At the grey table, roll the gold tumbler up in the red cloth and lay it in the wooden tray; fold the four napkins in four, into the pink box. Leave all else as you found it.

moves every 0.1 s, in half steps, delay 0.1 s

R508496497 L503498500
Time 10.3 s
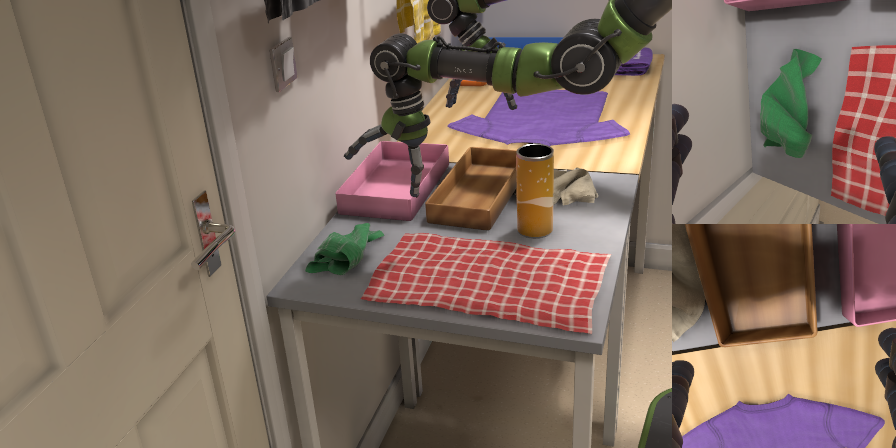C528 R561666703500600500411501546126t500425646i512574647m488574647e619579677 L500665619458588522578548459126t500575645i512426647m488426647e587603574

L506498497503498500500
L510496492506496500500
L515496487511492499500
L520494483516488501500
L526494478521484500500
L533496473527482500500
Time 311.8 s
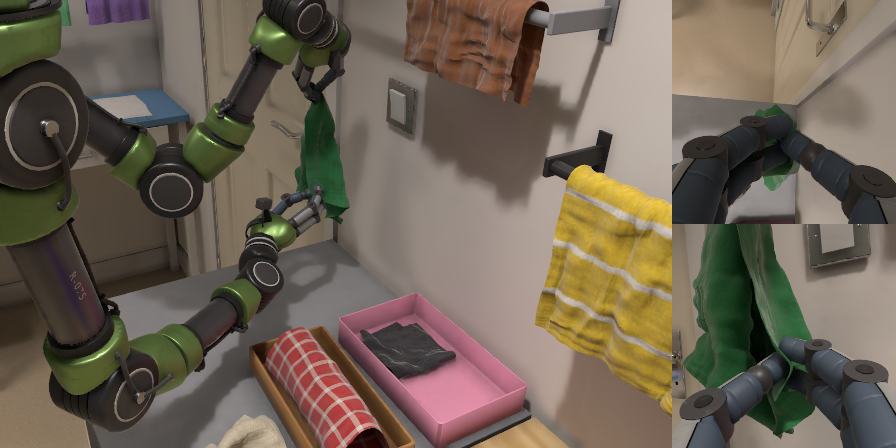C528 R494641546563466569574500433000t500496646i512505647m488504646e432647419 L494594559485582555588485546000t500506645i512498646m488497646e436619511

R498498500
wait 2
R498498498
R500498496498502500500 L496500500500502500500
R501496494496502500500 L494502501498504500500
R499496492494502499500 L490502503498506498500
R497496492492500499500 L488504505496508498500
R497496490488500501500 L486506505496508498500
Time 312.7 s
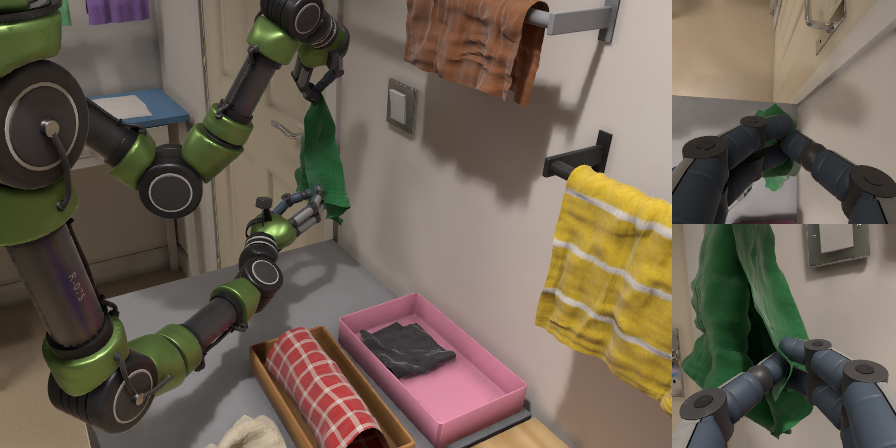C528 R494641545564467570573498432000t500496646i512505647m488504646e432647418 L494594559486583555588485544000t500506645i512498646m488497646e435620511

R495494488486500501500 L484508505496510498500
R495492484484502501500 L479510506496512498500
R495492484484502501500 L477510506494512497500
R496492482482502500500 L477512508494512497500
R493492483482502500500 L477514508494512497500
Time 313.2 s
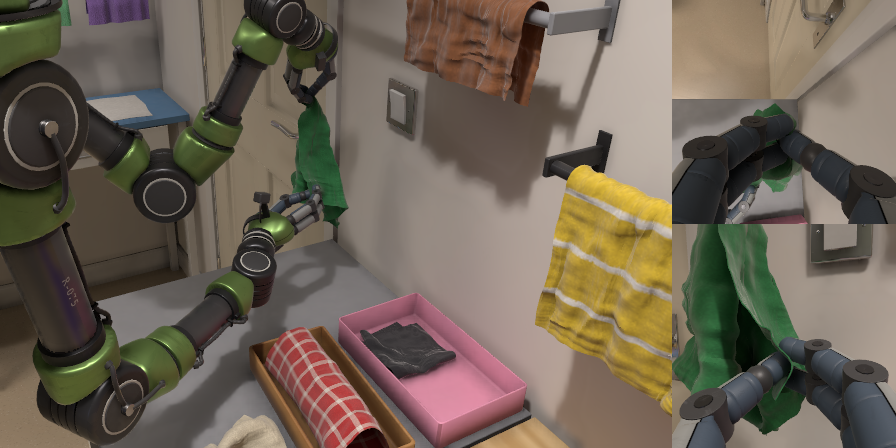C528 R494640542564475572573491432000t500496646i512505647m488504646e430648414 L490596561492585553591485538000t500506645i512498646m488497646e432623514

R494492481482502500500 L477514508494514497500
R494492481482502502500 L475514506492514497500
R494490481482502502500 L475514506494512497500
R493490483480504500500 L473516506494512497500
R494492481480504500500 L473518506494512497500
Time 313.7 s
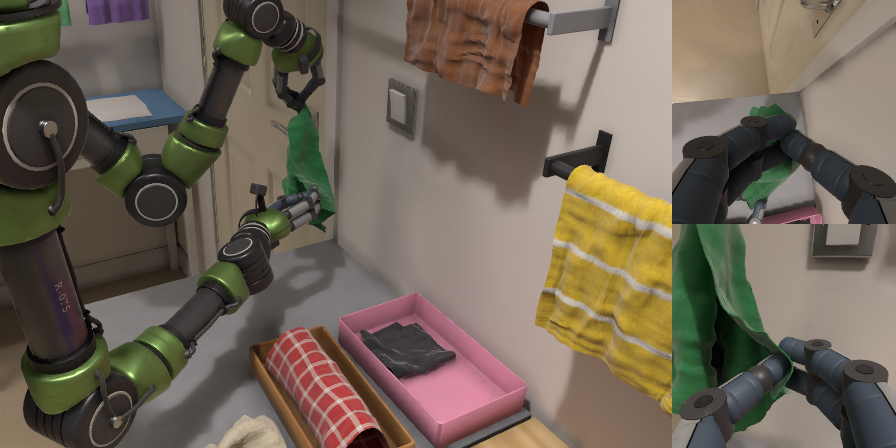C528 R493639539565486574572482433000t500497646i512505647m488504646e428648410 L486599562499587549594485529000t500506645i512498646m488496646e426627517

R493490483480502500500 L473518506494512497500
R494490481480502502500 L473518506494512497500
R492488483480502502500 L473518506494512497500
R492490481480504502500 L471520505492514497500
R490488483480502500500 L471520505492514497500
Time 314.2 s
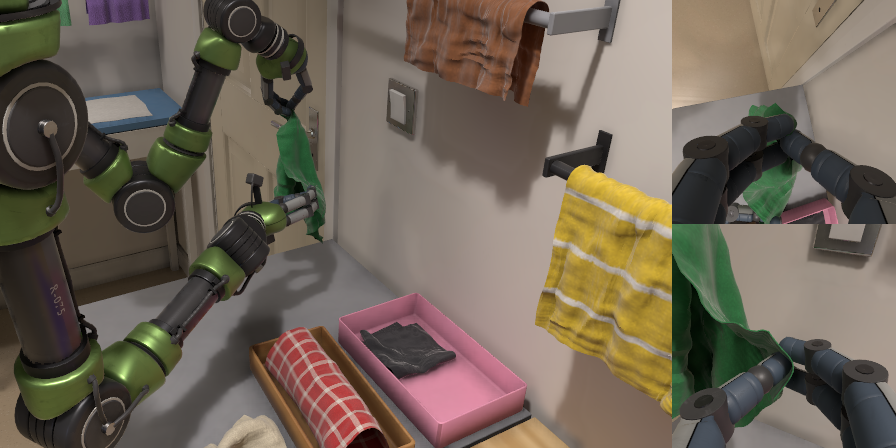C528 R492637535567498574571473435000t500497646i512505647m488504646e426648407 L481604564505589545596484521000t500506645i512498646m488496646e420631519

R490488483480502500500 L472522503494512497500
R490488483480502500500 L474520504494512497500
R490488483480504502500 L474522502494512497500
R490488483480504502500 L474522502494512495500
R489486485480502502500 L472524501494512497500
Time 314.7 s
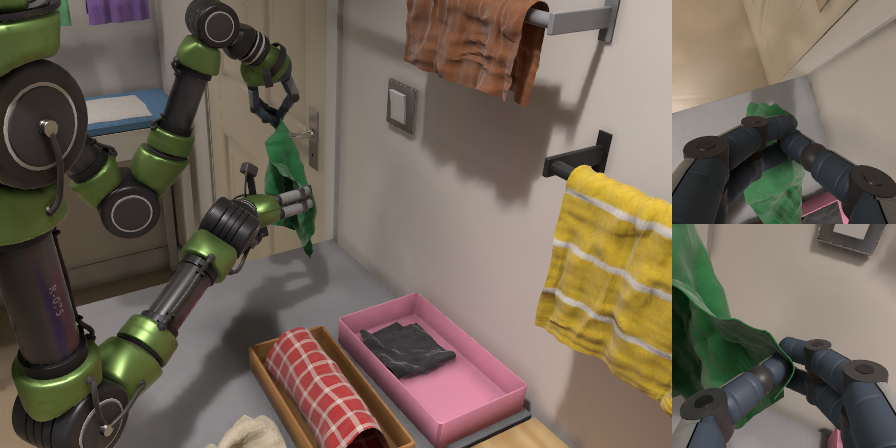C528 R490635531568510572570463439000t500497646i512505647m488504646e426648407 L475609565511591540598483512000t500506645i512498646m488496646e412635521

R489486485478502500500 L472522501494514497500
R489486485478502500500 L472522501494514497500
R487488487478502500500 L474522500494514497500
R487488487480502502500 L474522500494512497500
R485488487480502502500 L474524500494512497500
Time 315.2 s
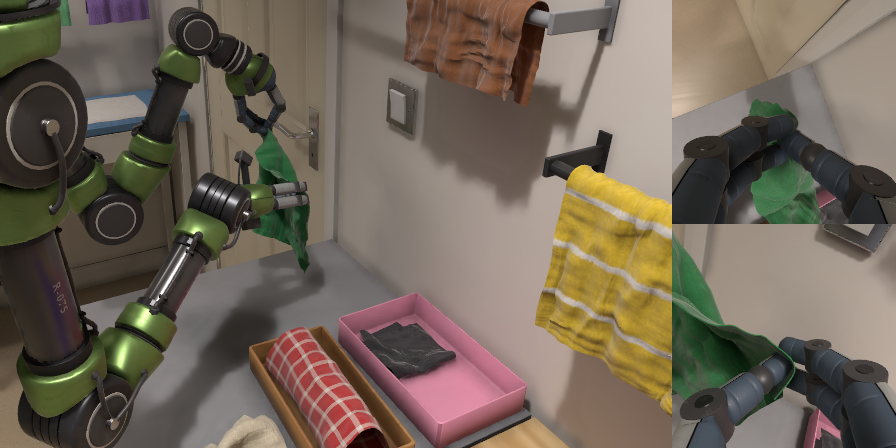C528 R488633528569522569569454444000t500497646i512505647m488504646e427648409 L469614565517592535598481503000t500506645i512498646m488496646e403639521

R485488487478504502500 L472524497494512497500
R485488487478504500500 L472524497494512497500
R485488489478502500500 L472522497494512497500
R485488489478502502500t500526483 L474522496494514497500
R485488489478502502500 L474522496494514495500
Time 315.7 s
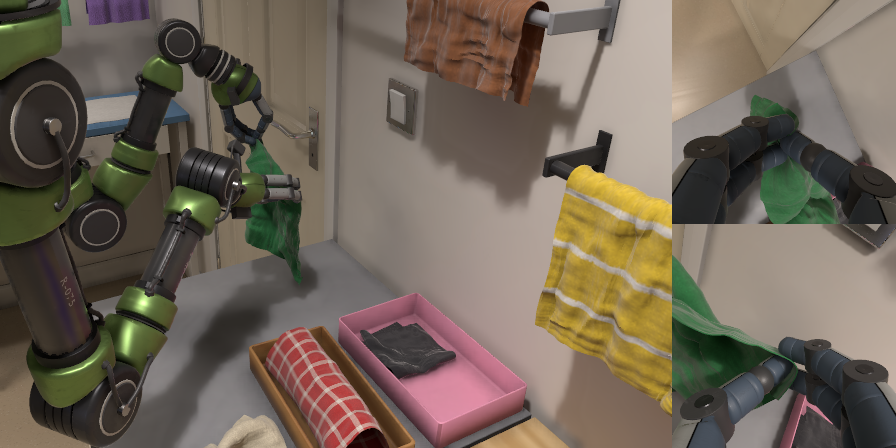C528 R485631526571533563568446451000t500498645i512505647m488504646e429648414 L464620565522593529598479495000t500506645i512498646m488496646e395642520

R483490488478502502500 L474522496494514497500
R483490490480502502500 L474522496494512497500
R483490490480504500500 L474522494494512497500
R483492490478504500500 L474520494494512497500
R481494490478502500500 L475518492494512497500
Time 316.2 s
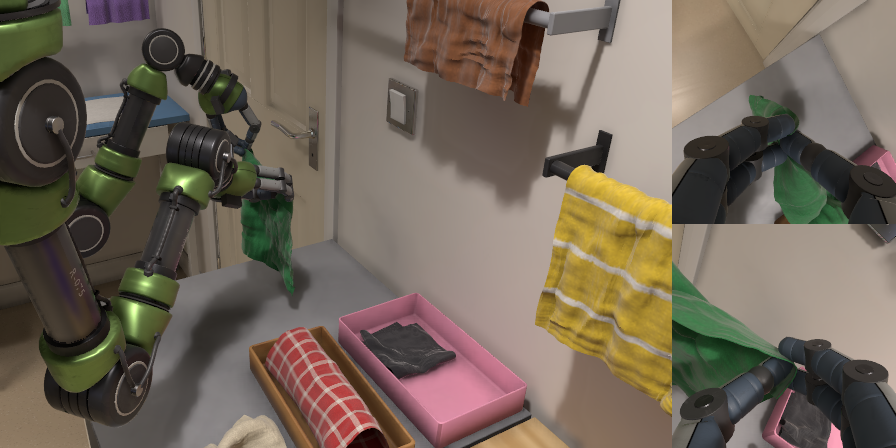C528 R481629524571543555568439460000t500498645i512505647m488504646e430647421 L458625564527594522596476486000t500506645i512499646m488496646e388645518

R481496490478502502500 L477516492494508497500
R481500492480502502500 L479512492
R483502492482502502500 L481508492498502500500
R485502493484502501500 L485506493
R489502493486502501500 L487504493
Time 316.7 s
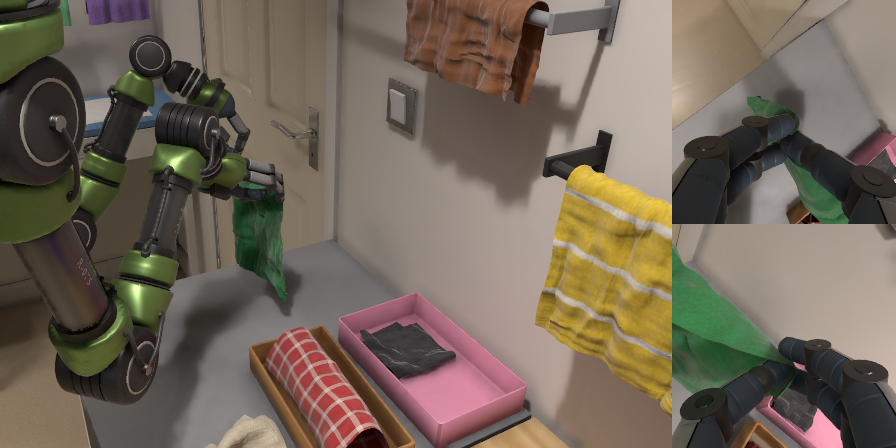C528 R477629522572552547568434469000t500498645i512505647m488504646e431645428 L454629563529594517595474481000t500506645i512499646m488496646e383646515

R490502495490502501500 L490502495
R492502497 L492500495
R494500497496500500500
hold
hold
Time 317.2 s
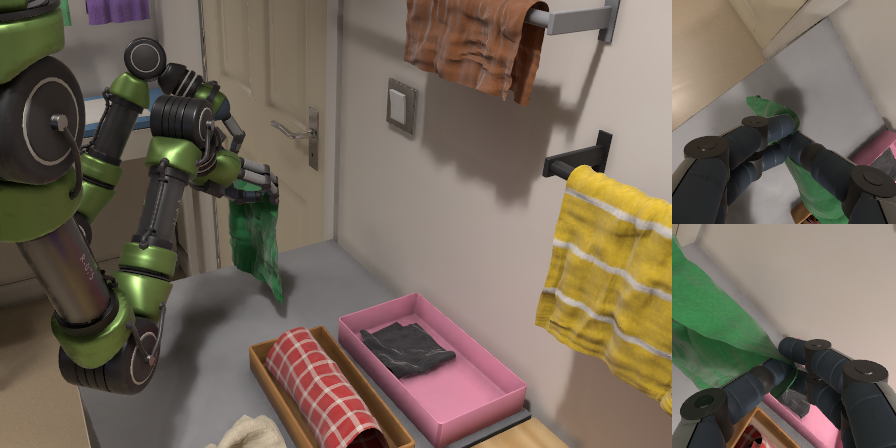C528 R475630521572555542568432473000t500498645i512505647m488504646e431644431 L452629562529594517595474481000t500506645i512499646m488496646e381646513

hold
hold
R500500496
L498498496
hold
hold
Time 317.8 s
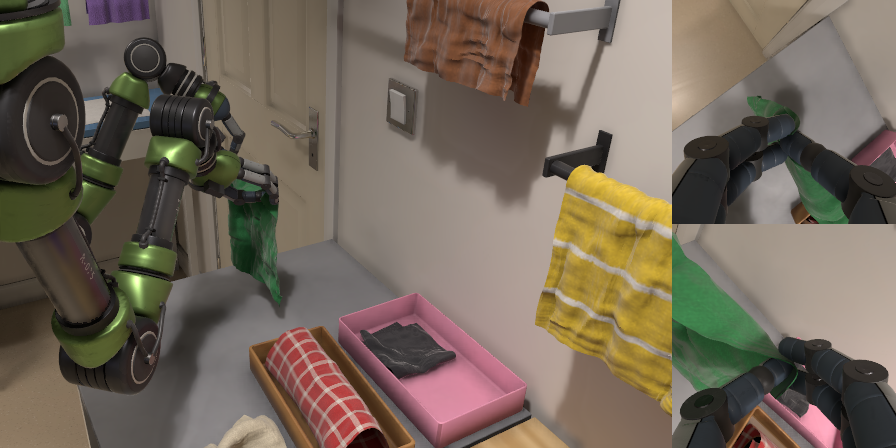C528 R475630521572556542568432473000t500498645i512505647m488504646e431644431 L452629562529594517595474481000t500506645i512499646m488496646e381646513

hold
hold
hold
hold
hold
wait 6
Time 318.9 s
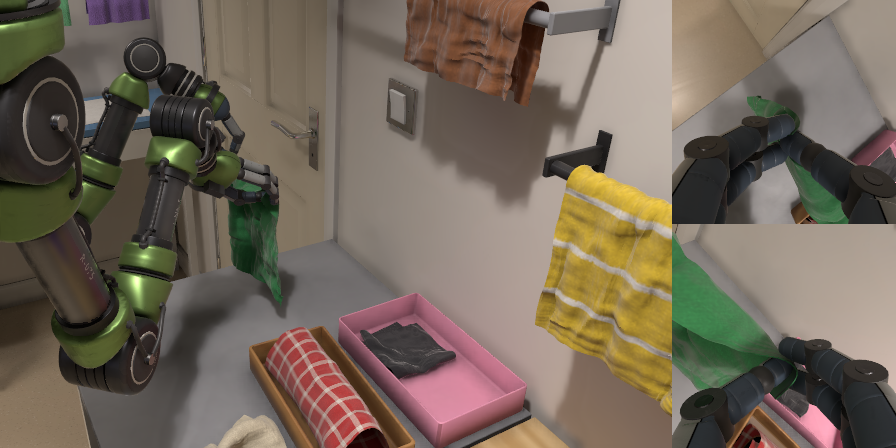C528 R475630521572556542568432473000t500498645i512505647m488504646e431644431 L452629562529594517595474481000t500506645i512499646m488496646e381647513

hold
hold
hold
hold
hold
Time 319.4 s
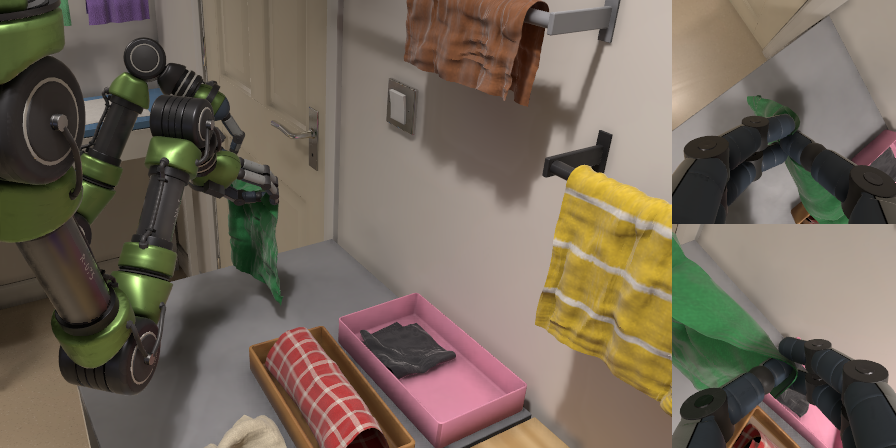C528 R475630521572555542568432473000t500498645i512505647m488504646e431644431 L452629562529594517595474481000t500506645i512499646m488496646e381647513

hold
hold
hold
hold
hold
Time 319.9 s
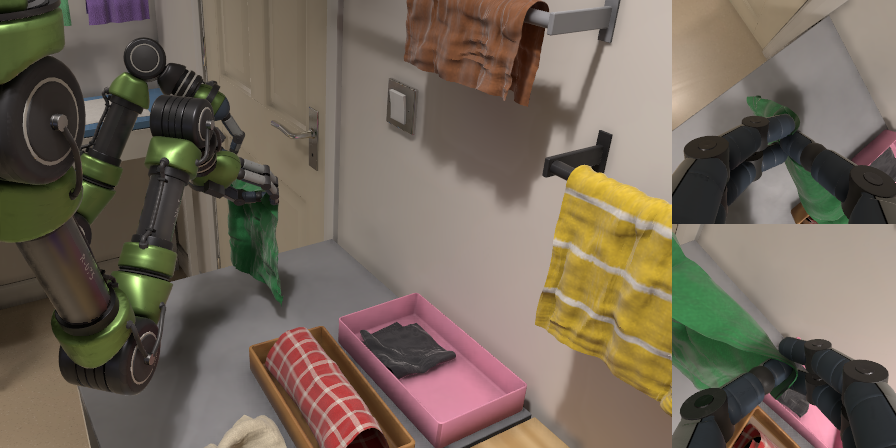C528 R475630521572556542568432473000t500498645i512505647m488504646e431644431 L452629562529594517595474481000t500506645i512499646m488496646e381647513

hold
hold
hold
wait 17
R497500494 L497500494
R493500491 L493502491500500502500
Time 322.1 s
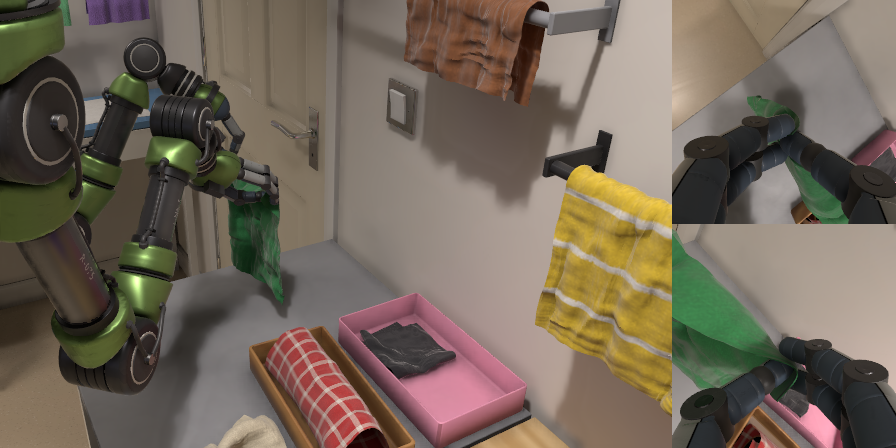C528 R475630521572556542568432473000t500499644i512505647m488504647e431644431 L452629562529594517595474481000t500506645i512499646m488496646e381647513

R487504487 L487504487
R482506482500500502500 L481506484498500504500
R478510478 L476512482497502506500
R474514476500500504500 L474516480495502508500
R476526478498500504500 L476528480495500512500
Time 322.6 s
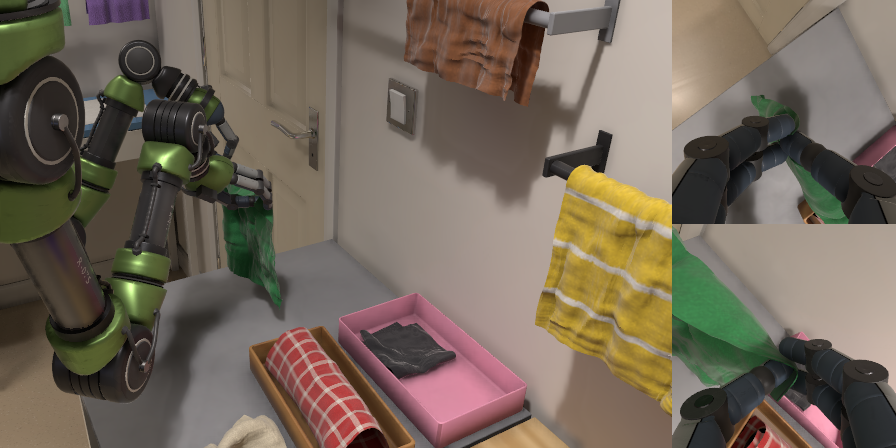C528 R472631518572556542569432474000t500499644i512505647m488504647e430645428 L448631559527595516595476481000t500506645i512499646m488496646e379647511

R480536480497500506500 L480536482493500511500
R491544487497498508500 L491544491493500511500
R503548494495498508500 L500548498495500510500
R514548503495500508500 L513548507497500508500
R521546508495500510500 L521546512497500506500
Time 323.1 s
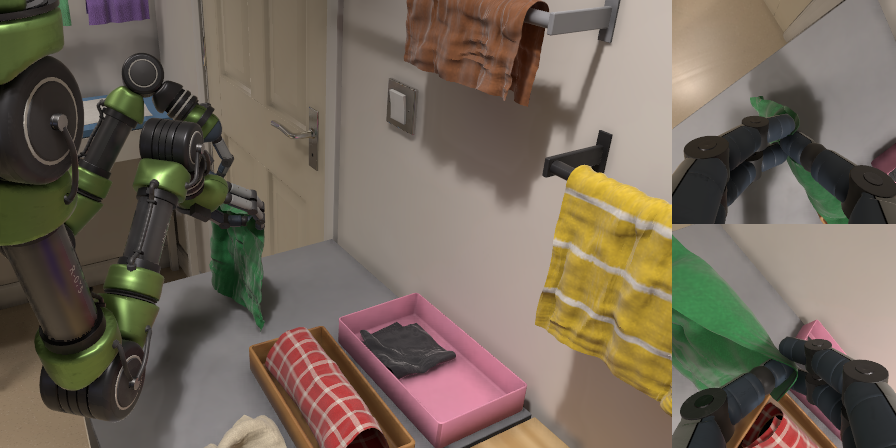C528 R470640515568561541572435476000t500499644i512505647m488504647e428647421 L445640557519598511597483482000t500506645i512499646m488496646e376648507

R529538515495500510500 L529538517498500504500
R533532517495500510500 L533532517
R536530519495500510500 L536528519500500502500
R538528520495500508500 L538528520500500502500
R538528522495500508500 L538528520498500502500
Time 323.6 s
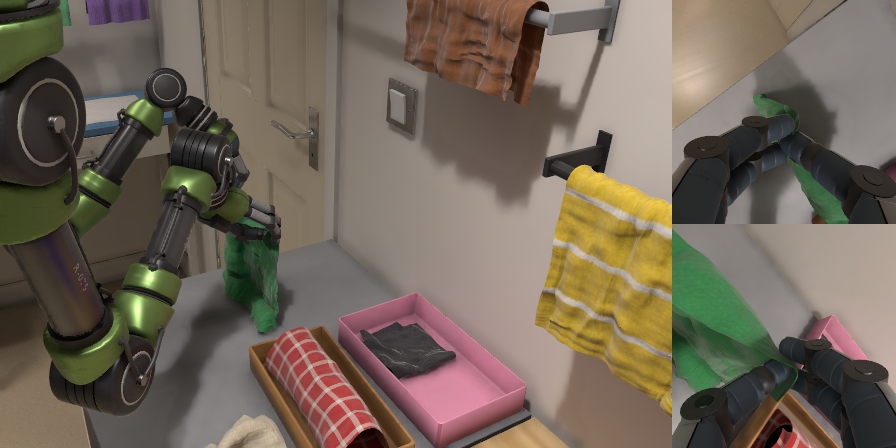C528 R477649519564567538576439478000t500499644i512505647m488504647e431646424 L452649561516598510597486482000t500506645i512499646m488496646e377648508

R538528522495500508500 L538528520498500502500
R536528519495500508500 L536530519498500504500
R536530519497500508500 L536530519
R536530519497500508500 L536530519500500504500
R536532519497500508500 L536530519498500504500
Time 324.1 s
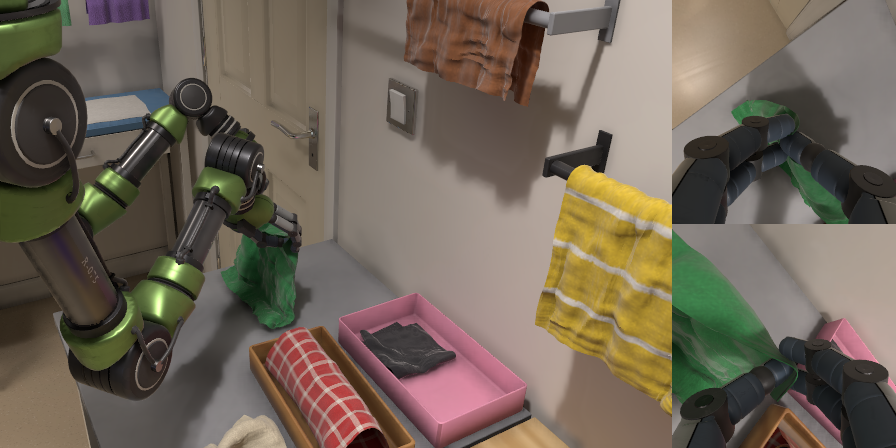C528 R485656524560572535580443480000t500499644i512505647m488504647e435644429 L461656566513599508598488483000t500506645i512499646m488496646e382646513

R536530519495500506500 L536530519498500504500
R536530519495500506500 L536530519498500504500
R536530519495500506500 L536530519498500504500
R537530517497500508500 L536530519498500504500
R536530519497500508500 L536530519498500504500
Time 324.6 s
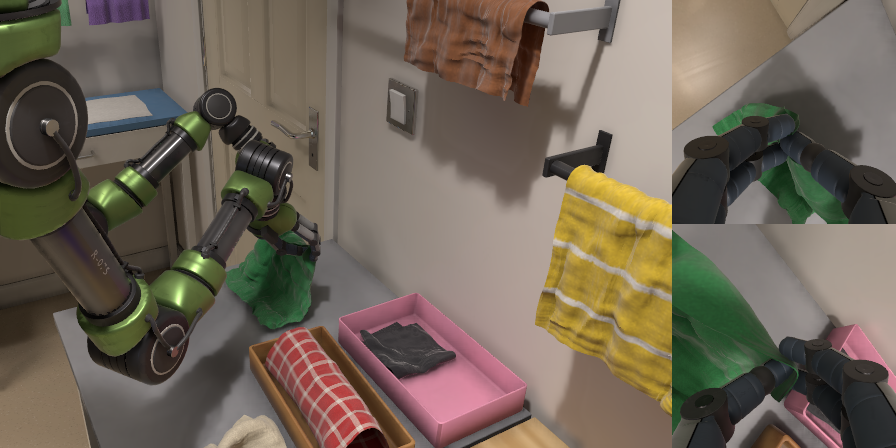C528 R493663529556576533583447482000t500499644i512505647m488504647e440642435 L469663571510599506598491483000t500506645i512499646m488496646e388645517

R537530517497500508500 L536532519498500504500
R534532519495500508500 L536532519498500504500
R535532517495500508500 L534532519497500506500
R533528517495500508500 L533528517
R529526515 L529526515498500504500
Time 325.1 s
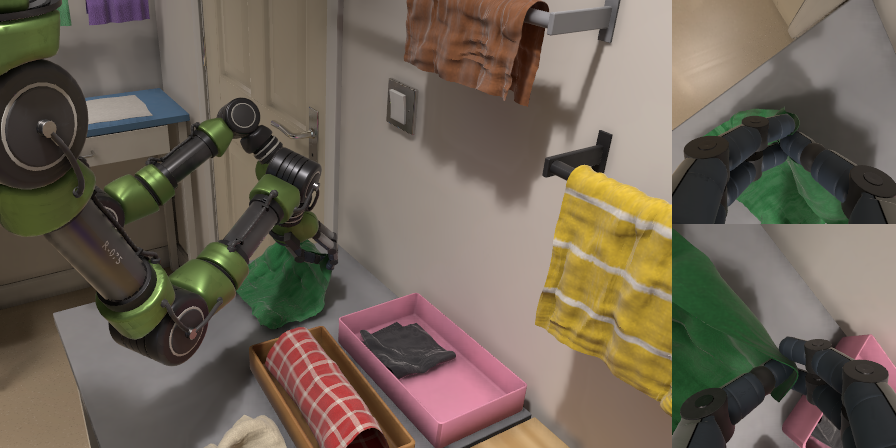C528 R501671534552580530586451483000t500499644i512505647m488504647e445639440 L477671576506600504598495483000t500506645i512499646m488496646e394642522

R525520512497500506500 L523520510
R519516510 L519516508500500502500
R515512507498500504500 L516512505500500502500
R510510503 L512508505
R506504501 L506504503
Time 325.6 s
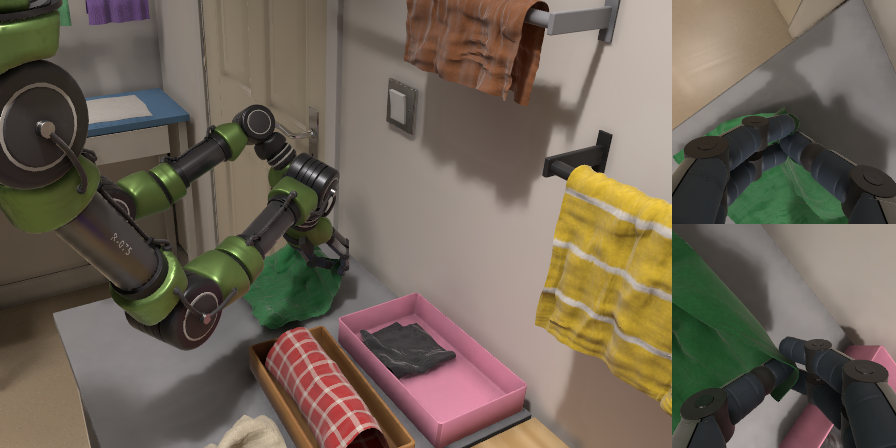C528 R506675537549583529587454484000t500499644i512506647m488504647e449635445 L482675579503600502599497483000t500506645i512499646m488496646e398640525

hold
hold
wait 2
R496498498 L496496498
R492498495 L492494495500500498500
R487496493 L489492493502500496500
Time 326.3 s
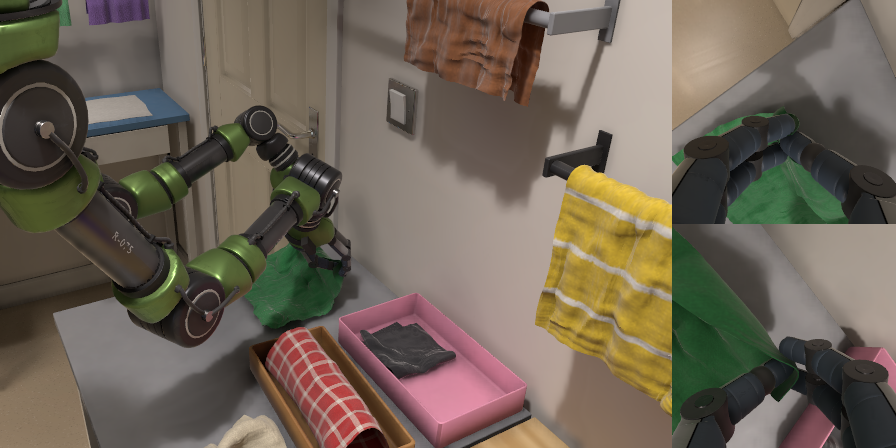C528 R507676537549583528587454485000t500499644i512506647m488504647e450635446 L483676579503600502599497483000t500506645i512499646m488496646e399639526

R481494490 L485492491503500494500
R475492488 L481492490505500492500
R473494487 L477492488505500492500
R467494485502500498500 L473492485505500490500
R466498481 L469496483505502488500
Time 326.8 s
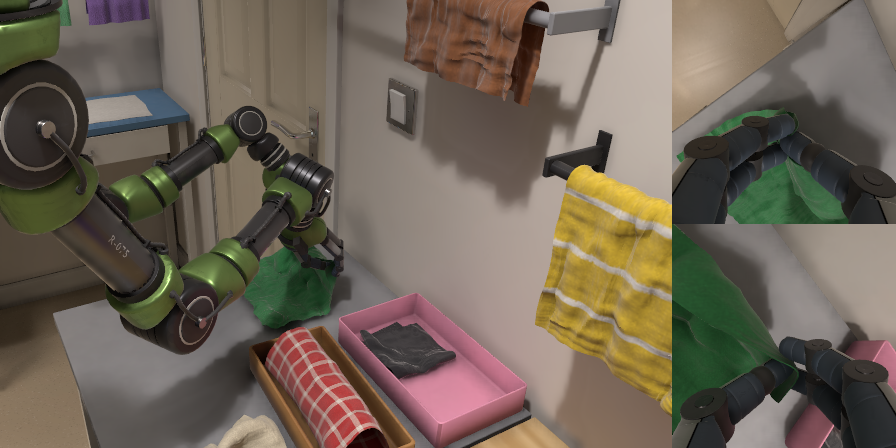C528 R503675535549583528587454485000t500499644i512506647m488504647e448637443 L479674578508600505598493483000t500506645i512499646m488496646e395642522

R462498478 L467500483507502489500
R462502478500500498500 L468502481507500489500
R462504478 L468504481507500491500
R464508477 L470508481505500490500
R464508477502500498500 L470510479505500490500
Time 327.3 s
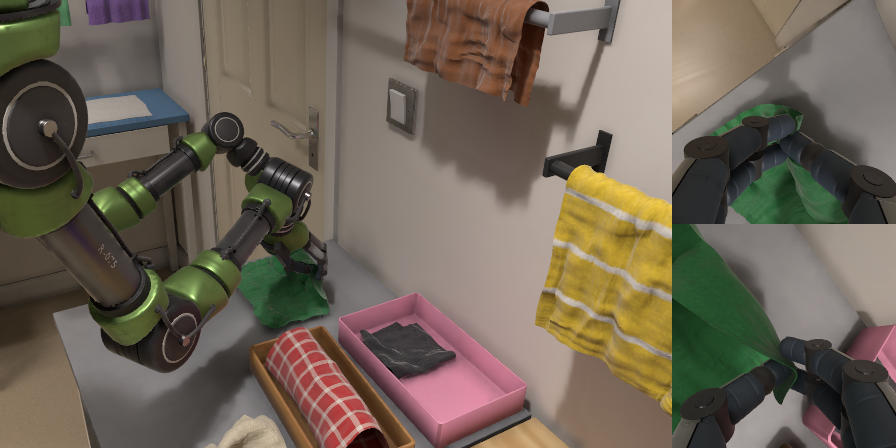C528 R495675531550582529587453484000t500499644i512505647m488504647e442640438 L473675575516598510597486482000t500506645i512499646m488496646e386645515

R464510477 L472512479505500490500
R464512477 L472514481505500492500
R466514479502500498500 L473516484505500492500
R468518479502500496500 L473520484505500494500
R468522481 L475524486505500494500
